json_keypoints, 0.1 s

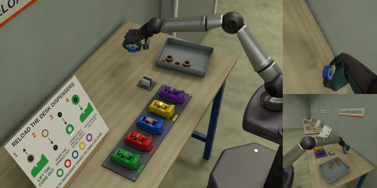R 792 58 75, 15 -26 -95, 94 33 6, 28, tips 15 17 124, 15 75 125, 6 45 63, -10 42 56, -22 41 51. Base. Camera -68 1479 1440, 34 -61 -72, -87 -49 0
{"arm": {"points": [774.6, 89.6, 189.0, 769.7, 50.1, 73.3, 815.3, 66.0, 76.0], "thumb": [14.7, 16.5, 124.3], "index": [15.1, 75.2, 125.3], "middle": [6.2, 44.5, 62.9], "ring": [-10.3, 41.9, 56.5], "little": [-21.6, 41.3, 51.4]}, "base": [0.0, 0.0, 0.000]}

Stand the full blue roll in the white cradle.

{"arm": {"points": [757.6, 87.5, 213.1, 753.0, 72.2, 93.0, 785.0, 81.1, 95.3], "thumb": [15.8, 31.5, 122.1], "index": [16.8, 60.7, 122.8], "middle": [6.2, 44.5, 62.8], "ring": [-10.6, 41.9, 56.4], "little": [-21.4, 41.9, 50.7]}, "base": [0.0, 0.2, 0.000]}
